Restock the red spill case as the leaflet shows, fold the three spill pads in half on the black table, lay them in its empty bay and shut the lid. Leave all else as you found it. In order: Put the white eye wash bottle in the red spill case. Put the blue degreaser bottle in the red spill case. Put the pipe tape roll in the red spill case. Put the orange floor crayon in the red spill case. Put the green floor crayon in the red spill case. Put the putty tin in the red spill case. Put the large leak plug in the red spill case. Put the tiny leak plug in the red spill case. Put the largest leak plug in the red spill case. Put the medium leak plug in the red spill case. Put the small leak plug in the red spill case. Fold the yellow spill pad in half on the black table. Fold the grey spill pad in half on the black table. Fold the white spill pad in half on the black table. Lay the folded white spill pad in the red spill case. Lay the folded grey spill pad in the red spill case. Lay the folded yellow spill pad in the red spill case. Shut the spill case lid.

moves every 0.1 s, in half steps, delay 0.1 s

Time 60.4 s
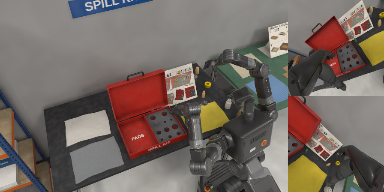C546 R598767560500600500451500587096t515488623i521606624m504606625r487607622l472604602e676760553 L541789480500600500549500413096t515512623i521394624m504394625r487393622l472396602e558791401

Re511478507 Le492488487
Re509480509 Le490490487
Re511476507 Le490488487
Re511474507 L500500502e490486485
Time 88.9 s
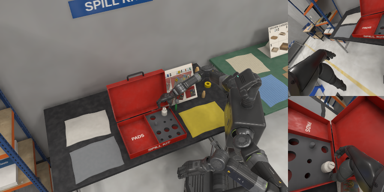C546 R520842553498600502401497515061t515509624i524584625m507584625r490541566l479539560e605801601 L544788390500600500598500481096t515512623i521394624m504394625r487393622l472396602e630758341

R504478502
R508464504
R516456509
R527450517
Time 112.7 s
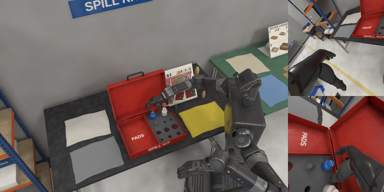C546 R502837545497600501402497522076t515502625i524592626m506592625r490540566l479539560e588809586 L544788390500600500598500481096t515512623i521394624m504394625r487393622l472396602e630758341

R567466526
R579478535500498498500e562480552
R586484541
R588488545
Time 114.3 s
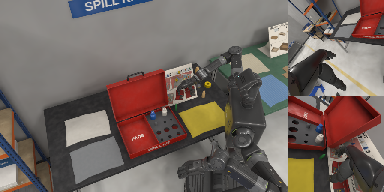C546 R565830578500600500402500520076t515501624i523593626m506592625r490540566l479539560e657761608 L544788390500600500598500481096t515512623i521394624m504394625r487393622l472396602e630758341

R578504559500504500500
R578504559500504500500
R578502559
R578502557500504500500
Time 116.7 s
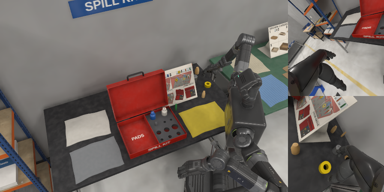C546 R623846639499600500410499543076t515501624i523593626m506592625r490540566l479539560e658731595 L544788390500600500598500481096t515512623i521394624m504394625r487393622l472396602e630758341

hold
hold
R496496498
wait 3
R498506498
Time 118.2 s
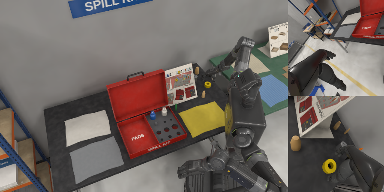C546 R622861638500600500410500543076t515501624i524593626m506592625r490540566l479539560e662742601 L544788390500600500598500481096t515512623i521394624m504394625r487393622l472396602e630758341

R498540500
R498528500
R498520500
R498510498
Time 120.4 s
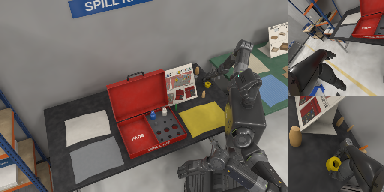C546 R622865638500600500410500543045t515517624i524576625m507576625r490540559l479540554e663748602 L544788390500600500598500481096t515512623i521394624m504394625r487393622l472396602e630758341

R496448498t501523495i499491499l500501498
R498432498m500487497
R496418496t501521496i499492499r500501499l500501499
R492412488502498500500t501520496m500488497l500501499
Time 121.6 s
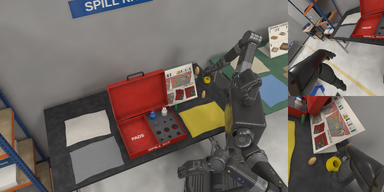C546 R611834616500600501405500531046t515516624i524577625m507577626r490543556l478542551e663719584 L544788390500600500598500481096t515512623i521394624m504394625r487393622l472396602e630758341

R445478426500488500500
R438486432500492500500t501520496
R430492434
R426498437498496500500
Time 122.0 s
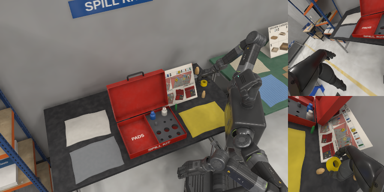C546 R598830600500600501403500526046t515516624i524577625m507577626r490543556l478542551e672724583 L544788390500600500598500481096t515512623i521394624m504394625r487393622l472396602e630758341

R424500439498496500500
R424500441500496500500
R420498441500496500500t502521496i499492499
R422498439500496500500
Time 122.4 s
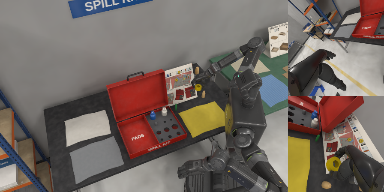C546 R586830590500600500403500523046t515516624i524577625m507577626r490543556l478542551e675741593 L544788390500600500598500481096t515512623i521394624m504394625r487393622l472396602e630758341

R422498439500496500500
R424500439
R424500441500496500500
R424500439500496500500
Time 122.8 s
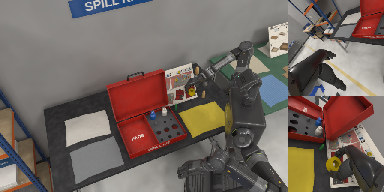C546 R572830578500600500402500521046t515516624i524577625m507577626r490543556l478542551e663757605 L544788390500600500598500481096t515512623i521394624m504394625r487393622l472396602e630758341

R424500439500496500500
R422500439
R422500441500498500500
R420500441
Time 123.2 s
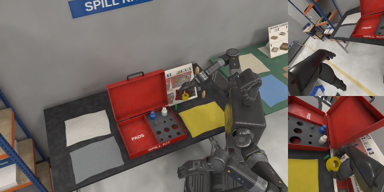C546 R556831565500600500402500519046t515516624i524577625m507577626r490543556l478542551e643779611 L544788390500600500598500481096t515512623i521394624m504394625r487393622l472396602e630758341

R422502443502498500500e382596490
R420504441
R420504443
R420504443
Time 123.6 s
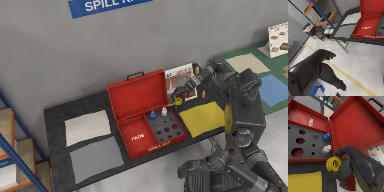C546 R541831554501600501402500518046t515516624i524577625m507577626r490543556l478542551e621796607 L544788390500600500598500481096t515512623i521394624m504394625r487393622l472396602e630758341

R420504443
R420504443
R420504445
R420504445
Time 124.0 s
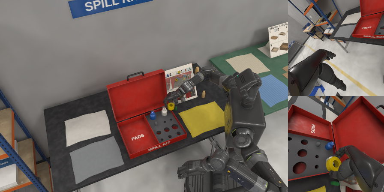C546 R526832542501600501402501518046t515516624i524577625m507577626r490543556l478542551e601804598 L544788390500600500598500481096t515512623i521394624m504394625r487393622l472396602e630758341

R420504445
R422506445e424508447
R424508447
R432516454
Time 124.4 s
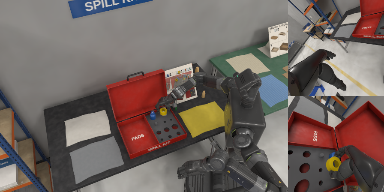C546 R512834531501600501402501518046t515516624i524577625m507577626r490543556l478542551e586806587 L544788390500600500598500481096t515512623i521394624m504394625r487393622l472396602e630758341

R443530462
R457546472
R473554483
R486552493
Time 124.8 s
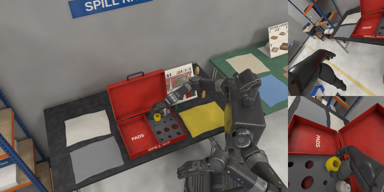C546 R504843526501600501402501518046t515516624i524577625m507577626r490543556l478542551e580810579 L544788390500600500598500481096t515512623i521394624m504394625r487393622l472396602e630758341

R492542498
R496528500
hold
hold
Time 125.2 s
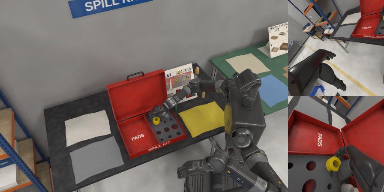C546 R503847525501600501402500518046t515516624i524577625m507577626r490543556l478542551e581812578 L544788390500600500598500481096t515512623i521394624m504394625r487393622l472396602e630758341

Rt500520496i500493499m499487496
hold
hold
hold
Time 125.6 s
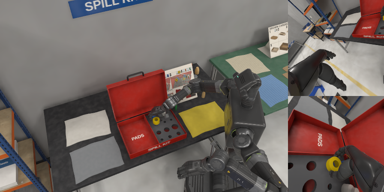C546 R503847525500600501402500518046t515516624i524577625m506577625r490543556l478542551e581812578 L544788390500600500598500481096t515512623i521394624m504394625r487393622l472396602e630758341

hold
R500500504
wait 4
R500502502500500502500
R500506504
R500510504500500502500
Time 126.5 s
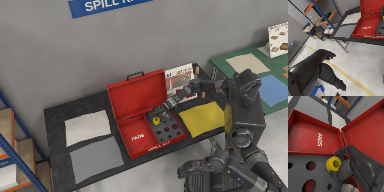C546 R503848526500600501402500518046t515516624i524577625m506577625r490543556l478542551e582813578 L544788390500600500598500481096t515512623i521394624m504394625r487393622l472396602e630758341

R498512504500500502500
R498512504
R500510502
R500510502
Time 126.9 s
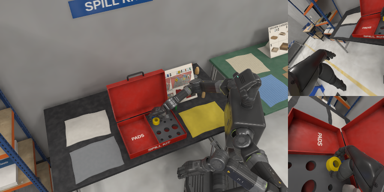C546 R503850526499600501402499518046t515516624i524577625m506577625r490543556l478542551e582814578 L544788390500600500598500481096t515512623i521394624m504394625r487393622l472396602e630758341

R500510502
R500512502
R500510502
R500512502
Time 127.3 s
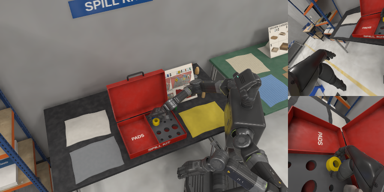C546 R503853526499600501402499518046t515516624i524577625m506577625r490543556l478542551e583815578 L544788390500600500598500481096t515512623i521394624m504394625r487393622l472396602e630758341

R500510502
R500512502
R500510502
R500510502t501522496i499492499
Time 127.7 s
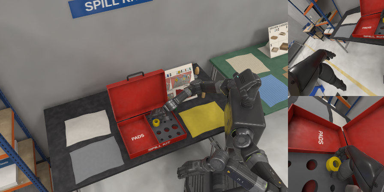C546 R503855526499600501402499518046t515516624i524577625m506577625r490543556l478542551e583816577 L544788390500600500598500481096t515512623i521394624m504394625r487393622l472396602e630758341

R500510502t502524495
R500512502t502526495i498490499m500485496
R500512502t502527494i498489498
R500512500m500484495
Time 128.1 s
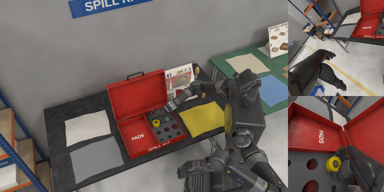C546 R503857526499600501402499518048t515515624i524578626m506577626r490543556l478542551e584817577 L544788390500600500598500481096t515512623i521394624m504394625r487393622l472396602e630758341

R500510500e502498502
hold
R500498502
hold
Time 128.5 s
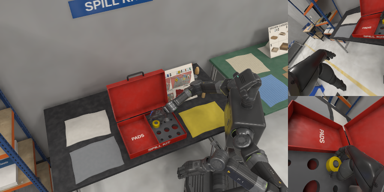C546 R503858526498600501402498518048t515515624i524577625m505577625r490543556l478542551e584816577 L544788390500600500598500481096t515512623i521394624m504394625r487393622l472396602e630758341

R500500502
hold
hold
hold
Rt501523496i499491499m501487497
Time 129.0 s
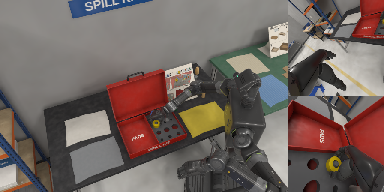C546 R503858526499600501402499518048t515515624i524577625m505577625r490543556l478542551e584816577 L544788390500600500598500481096t515512623i521394624m504394625r487393622l472396602e630758341

Rt500509499i499497500m500495499
Rt500499500i500501500m500501500
Rt500499500i500501500
Rt500498500i500502500m500501500
Rt500498500i500502500m500502500
Rt500495500i500505500m500505500r500500501l500500501
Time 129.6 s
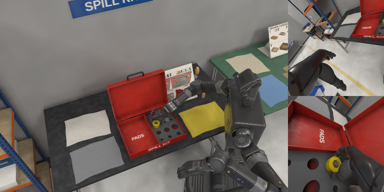C546 R503858526499600501402499518054t515512624i524581626m505581626r490543556l478542551e584816577 L544788390500600500598500481096t515512623i521394624m504394625r487393622l472396602e630758341

Rt500492500i500508500m500510500r500500503l501498503
Rt500494500m501507500r500499503l501497504
Rr500498507l500499503
Rr500499504l500500502
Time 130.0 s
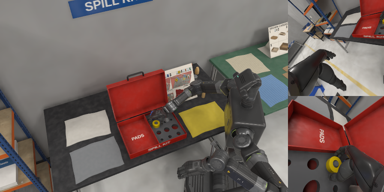C546 R503858526499600501402499518068t515505625i524588626m506588626r490541560l479539555e584816577 L544788390500600500598500481096t515512623i521394624m504394625r487393622l472396602e630758341

Rr500500504l500500502
Rr500500502
Rr500500502l500500502
R500498502r500500502
R500492502r500500502l501500502
R500484502
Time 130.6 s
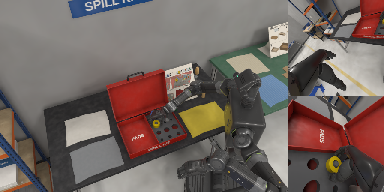C546 R503858526499600501402499518068t515505624i524588626m506588626r490541565l478540558e584816577 L544788390500600500598500481096t515512623i521394624m504394625r487393622l472396602e630758341

R500474502r500499501
R500466502l500500501
R500460502
R500460502
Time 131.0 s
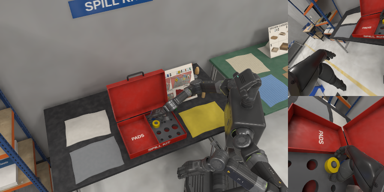C546 R503853526499600501402498518068t515505624i524588626m506588626r490540566l479539559e583814578 L544788390500600500598500481096t515512623i521394624m504394625r487393622l472396602e630758341

R500460502
R500460502
R500466502
R500476502
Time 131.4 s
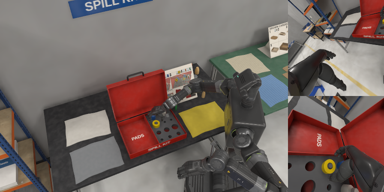C546 R503845526499600501402498518068t515505624i524588626m506588626r490540566l478539559e581812578 L544788390500600500598500481096t515512623i521394624m504394625r487393622l472396602e630758341

R500486502
hold
hold
hold
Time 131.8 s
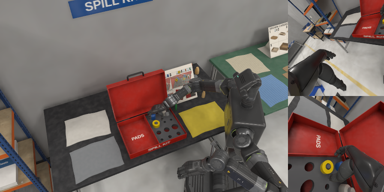C546 R503843526499600501402498518068t515505624i524588626m506588626r490540566l478539559e581811578 L544788390500600500598500481096t515512623i521394624m504394625r487393622l472396602e630758341

R504488504t500505500i500496500m500495500
R510476508t500510500i500490500m500489500
R518462513t500511500i500489500m500488500
R527456519t500502500i499500500m500499499
R539452531t501510499i499496499m500495498r500500498l500500499
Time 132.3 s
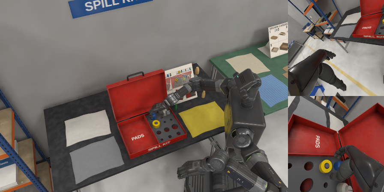C546 R505838527499600501402498518049t515514625i524578626m506578626r490540566l478539559e582809581 L544788390500600500598500481096t515512623i521394624m504394625r487393622l472396602e630758341

R549452540t500502500i500497500m500498500r500501500l501500500
R562460552498500500500t500504500
R568472560t500505500i500497500m500498500
R572480563t501516497i499493499m500493498r500500497l500500498
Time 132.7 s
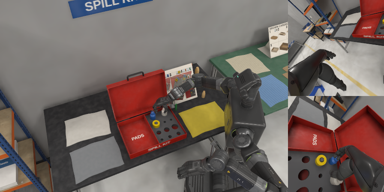C546 R517830537498600500402498518042t515518624i524576626m506576625r490541566l479539559e591806590 L544788390500600500598500481096t515512623i521394624m504394625r487393622l472396602e630758341

R572482563t500499500i500499500m500499500r500499500l500499500
R572482565500500498500t500495500i500501500l500500501
R572482563m500504501r500500502
R572482565
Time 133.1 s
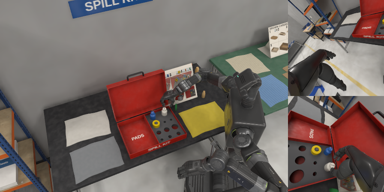C546 R529827548498600500402498518039t515520624i523574625m506574625r490540566l479539559e606802601 L544788390500600500598500481096t515512623i521394624m504394625r487393622l472396602e630758341

R572482563
R572482565
R572482563498500498500
R572482563
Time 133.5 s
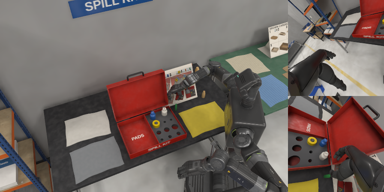C546 R544823561498600500402498518042t515518624i523575625m506576625r490540566l479539560e626791609 L544788390500600500598500481096t515512623i521394624m504394625r487393622l472396602e630758341

R572482563
R570482564
R570484566500502498500e625380484
R570486566500504498500
